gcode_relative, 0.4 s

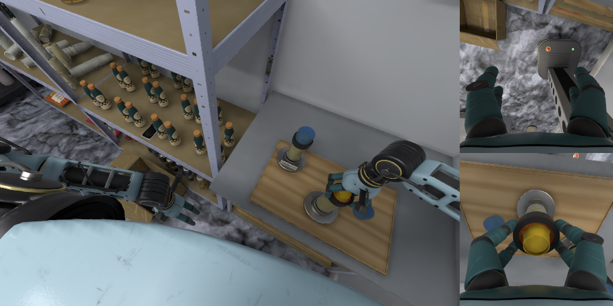R 393 -251 168, 0 1 -100, 11 99 0, 54, tips 19 -35 130, 19 35 131, -19 35 131, -19 -35 131. L 199 238 82, 0 0 -100, 0 -100 0, 112, tips 19 66 131, 19 -66 131, -19 -66 131, -19 66 131. Base. Camera 117 20 727, 48 16 -86, 31 -95 0

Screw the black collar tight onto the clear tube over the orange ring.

T1 G91 G1 X-0.2 Y0.3 Z0.8 A-0.2 B0.0 C-1.6 S58.0
T1 M100 (thumb) 0.3 -22.7 4.4
T1 M100 (index) 0.0 34.9 8.9
T1 M100 (middle) 0.0 33.9 8.7
T1 M100 (ring) 0.0 -33.8 8.7
